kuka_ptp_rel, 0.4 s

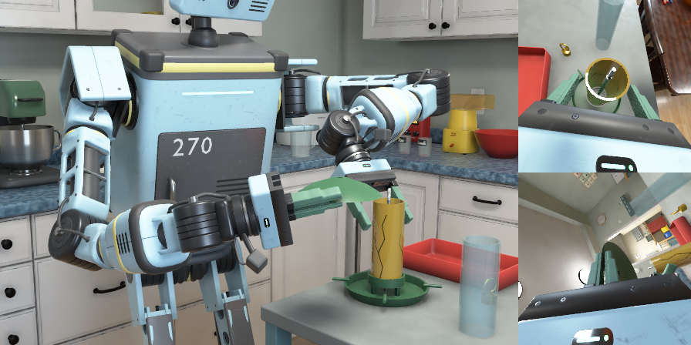R joints 52 17 -27 81 -64 38 -138, 616 -42 222, 44 88 20, -31 36 -88, 5. L joints 109 41 -106 125 38 -77 -84, 507 156 141, 72 0 -70, 1 -100 0, 88. Torso joints 491. Base. Camera 1385 -596 422, -86 48 -17, 48 88 0

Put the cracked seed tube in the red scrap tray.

R: PTP_REL {A1 0.03, A2 -0.05, A3 0.03, A4 -0.14, A5 0.04, A6 0.07, A7 -0.08}
R: GRIP(0.4)
L: PTP_REL {A1 -0.87, A2 -0.44, A3 -0.33, A4 -1.97, A5 -0.78, A6 1.36, A7 -0.47}
